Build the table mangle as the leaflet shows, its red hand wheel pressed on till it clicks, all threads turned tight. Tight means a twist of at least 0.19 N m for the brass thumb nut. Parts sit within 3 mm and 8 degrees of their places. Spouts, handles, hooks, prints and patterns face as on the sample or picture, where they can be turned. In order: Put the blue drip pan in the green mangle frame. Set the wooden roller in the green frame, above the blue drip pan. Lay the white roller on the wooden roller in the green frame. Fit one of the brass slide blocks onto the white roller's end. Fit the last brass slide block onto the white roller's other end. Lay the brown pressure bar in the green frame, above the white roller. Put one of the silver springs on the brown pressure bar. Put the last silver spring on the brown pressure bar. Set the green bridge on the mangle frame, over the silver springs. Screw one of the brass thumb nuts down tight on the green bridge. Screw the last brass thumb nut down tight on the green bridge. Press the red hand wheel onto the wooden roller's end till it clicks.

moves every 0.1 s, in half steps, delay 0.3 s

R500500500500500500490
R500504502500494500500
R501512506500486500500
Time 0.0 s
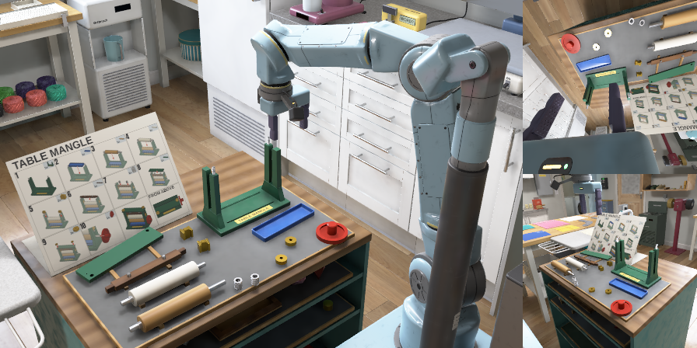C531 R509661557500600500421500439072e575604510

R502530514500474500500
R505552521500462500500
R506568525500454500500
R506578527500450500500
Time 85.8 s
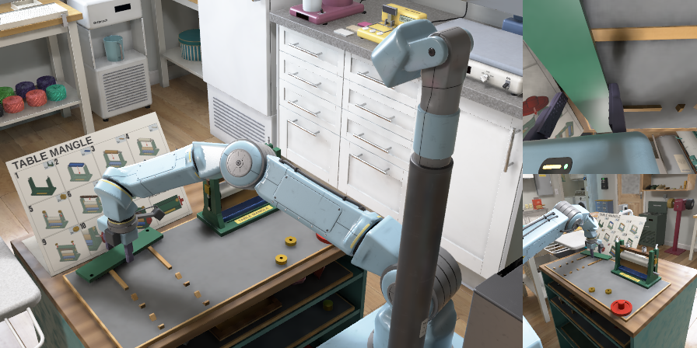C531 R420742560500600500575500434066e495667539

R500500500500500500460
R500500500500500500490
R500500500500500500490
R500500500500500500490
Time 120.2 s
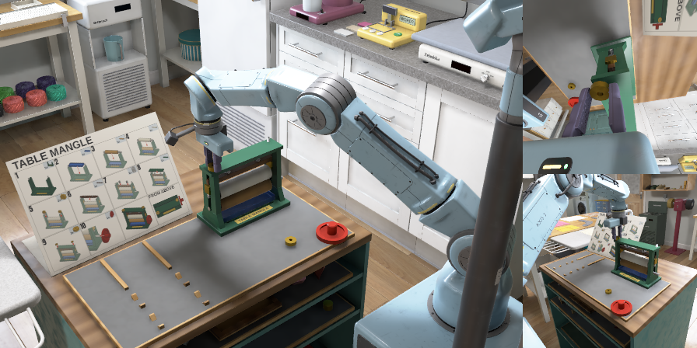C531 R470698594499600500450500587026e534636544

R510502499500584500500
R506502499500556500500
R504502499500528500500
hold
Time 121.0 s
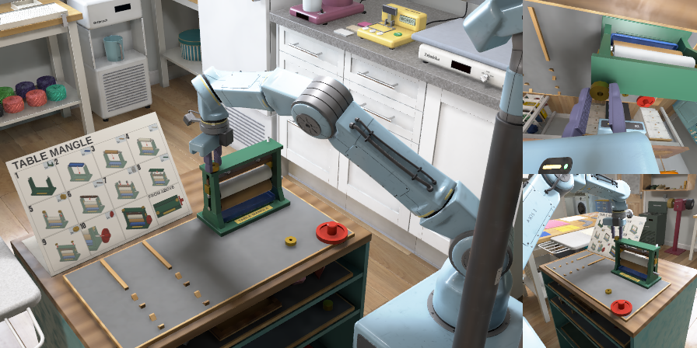C531 R474698594498600500552501585026e531635538

hold
hold
R500498502500496502500
R503500506500492502500
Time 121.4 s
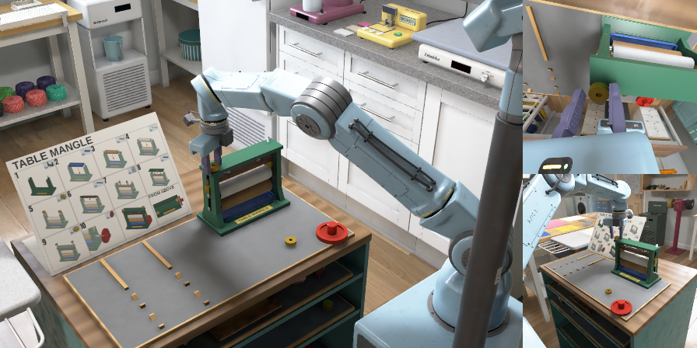C531 R474699594499600500552501586036e531635538

R501500506500476500500
R495500505500454498500
R488500504500426500500
R484500502500404500500
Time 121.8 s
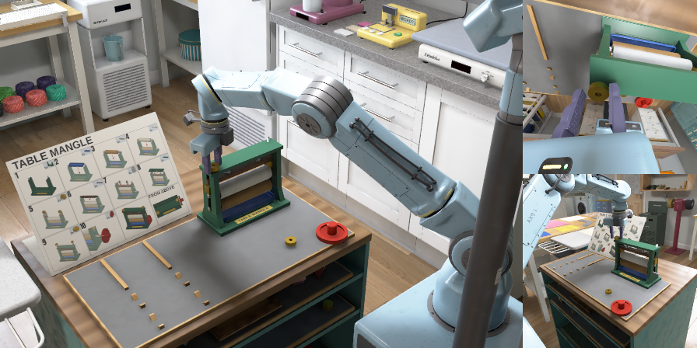C531 R474698595498600500549501587036e531635538

R484500500500390500500
R483500496500388500500
R485500492500388500500
R486500490500388500500
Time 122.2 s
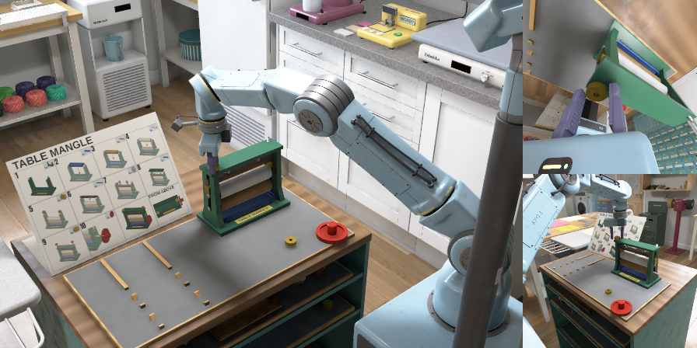C531 R472698596499600500500500600036e532636543

R490500487500388500500
R492500485500390500500
R495500482500386500500
R497500482500386500500
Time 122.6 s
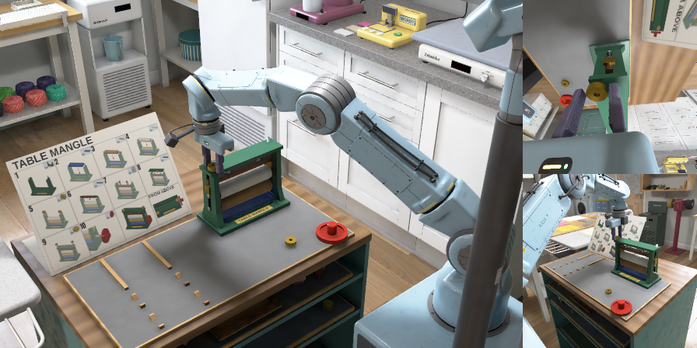C531 R469698594499600500425499566036e534637547

R504500483500388500500
R506500485500388500500
R510500486500388500500
R512500488502388500500
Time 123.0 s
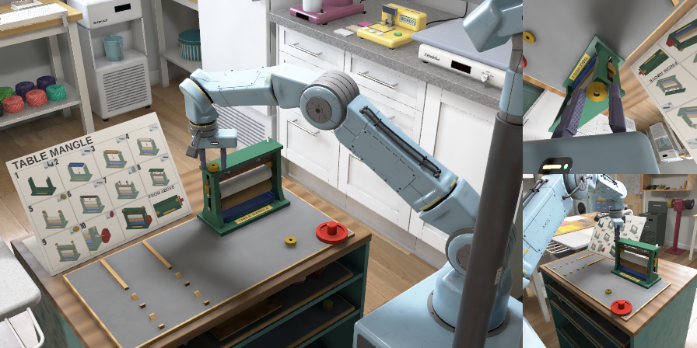C531 R468698591499600500401499489036e536636549

R515500490502390500500
R515500494500388500500
R516500498500390500500
R516500500500392500500
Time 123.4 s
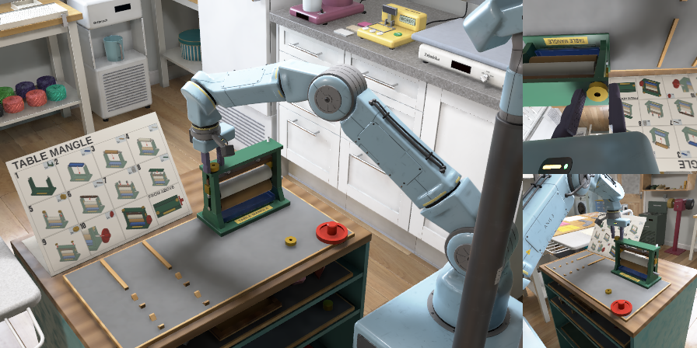C531 R470698588499600500442500419036e540632551

R517500504500394500500
R515500508500392500500
R514500510500394500500
R510500511500398500500
